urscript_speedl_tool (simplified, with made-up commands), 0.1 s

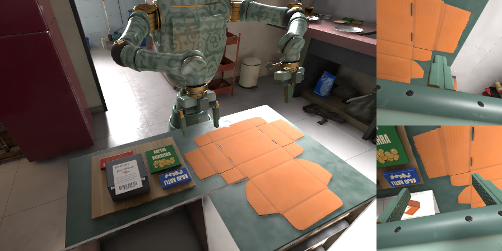R 35 442 553, 11 96 -24, 90 0 44, 110. L 396 441 730, 13 96 -24, 90 -1 44, 0. Base. Camera 1412, -1 61 79, 100 2 0

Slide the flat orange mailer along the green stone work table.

right: speedl(in_tool([0.022, -0.001, 0.083, 0.00, 0.00, 0.00]), a=5)
right: rq_move(0)
left: speedl(in_tool([0.026, 0.001, 0.087, 0.00, 0.00, 0.00]), a=5)
left: rq_move(255)
set_base([0.000, 0.000, 0.00])
